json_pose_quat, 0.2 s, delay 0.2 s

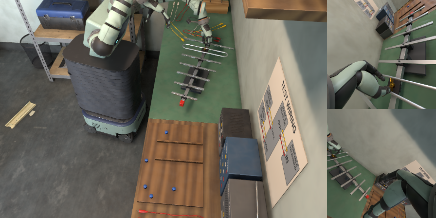R 484 -267 453, 0 0 -100, 100 0 0, 81, tips 13 -10 103, 18 89 104, 3 90 105. L 663 71 147, 0 1 -100, -79 61 1, 8, tips 13 -24 105, 13 -54 105, 5 -37 62. Base. Camera 847 -1297 1134, -20 62 -76, 95 31 -1
{"right": {"position": [0.484, -0.267, 0.453], "rotation": [0.002, -0.708, -0.706, 0.000], "gripper": 0.081, "thumb": [0.013, -0.010, 0.103], "index": [0.018, 0.089, 0.104], "middle": [0.003, 0.090, 0.105]}, "left": {"position": [0.663, 0.071, 0.147], "rotation": [0.000, -0.441, 0.898, 0.005], "gripper": 0.008, "thumb": [0.013, -0.024, 0.105], "index": [0.013, -0.054, 0.105], "middle": [0.005, -0.037, 0.062]}, "base": [0.000, 0.000, 0.000]}

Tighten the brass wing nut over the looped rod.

{"left": {"position": [0.663, 0.067, 0.140], "rotation": [0.002, -0.441, 0.898, 0.003], "gripper": 0.009, "thumb": [0.013, -0.024, 0.104]}}
